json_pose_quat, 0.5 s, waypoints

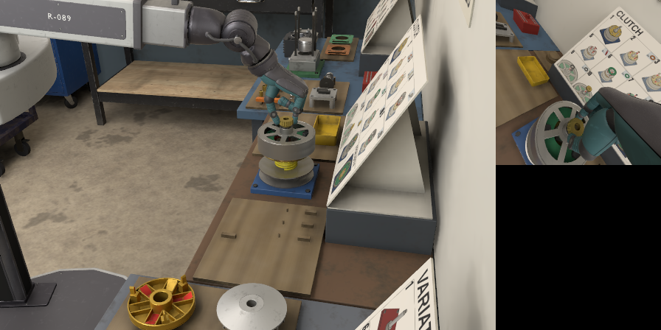R 683 -13 160, -7 -1 -100, 99 10 -7, 7, tips 13 27 121, 15 66 123, 7 31 72, -8 28 66, -17 31 57. Base. Camera 606 -1083 660, -1 87 -50, 100 -1 -4
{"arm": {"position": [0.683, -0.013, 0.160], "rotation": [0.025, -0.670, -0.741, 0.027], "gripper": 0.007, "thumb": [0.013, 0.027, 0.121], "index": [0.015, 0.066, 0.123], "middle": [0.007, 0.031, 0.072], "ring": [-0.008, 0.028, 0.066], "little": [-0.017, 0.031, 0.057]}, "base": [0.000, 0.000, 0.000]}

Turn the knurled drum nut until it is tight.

{"arm": {"position": [0.685, -0.013, 0.160], "rotation": [0.032, -0.918, -0.395, 0.014], "gripper": 0.000, "thumb": [0.018, 0.046, 0.115], "index": [0.018, 0.045, 0.117], "middle": [0.007, 0.032, 0.071], "ring": [-0.008, 0.028, 0.063], "little": [-0.016, 0.030, 0.057]}}
